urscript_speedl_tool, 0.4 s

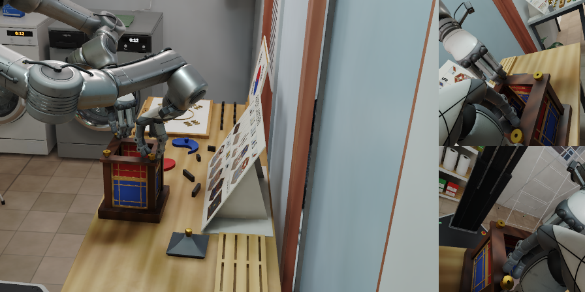R -149 641 1357, 1 100 1, -81 1 58, 24, tips 15 31 134, 26 71 136, 7 71 135, -11 44 71. L -259 640 1488, -2 100 0, -68 -1 74, 23, tips 15 -31 134, 25 -70 135, 6 -70 135, -11 -43 71. Base. Camera 842, 2 41 91, 100 -4 0

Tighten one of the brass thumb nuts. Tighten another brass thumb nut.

speedl(in_tool([-0.002, 0.000, 0.007, -0.01, 0.00, -1.17]), a=5) # right
rq_move(194) # right
set_thumb([0.000, 0.000, 0.000]) # right
set_index([0.000, 0.000, 0.000]) # right
set_middle([0.000, 0.000, 0.000]) # right
set_ring([0.000, 0.000, 0.000]) # right
speedl(in_tool([0.000, 0.000, 0.006, 0.01, 0.01, -1.17]), a=5) # left
rq_move(199) # left
set_thumb([0.000, 0.000, 0.000]) # left
set_index([0.000, 0.000, 0.000]) # left
set_middle([0.000, 0.000, 0.000]) # left
set_ring([0.000, 0.000, 0.000]) # left
set_base([0.000, 0.000, 0.000])
